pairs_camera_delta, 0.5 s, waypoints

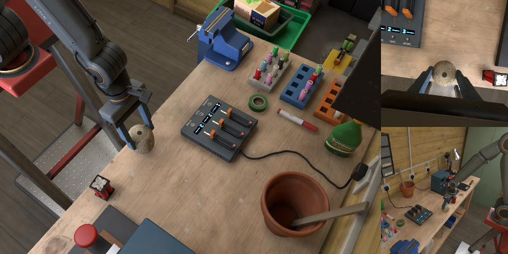R -144 24 933, 17 61 78, -57 70 -42, 70. Camera 877, -2 -53 -85

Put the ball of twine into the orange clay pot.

position x=+49 y=-28 z=-99 rotation rx=-0.5 ry=+0.4 rz=-0.3 grip=-10
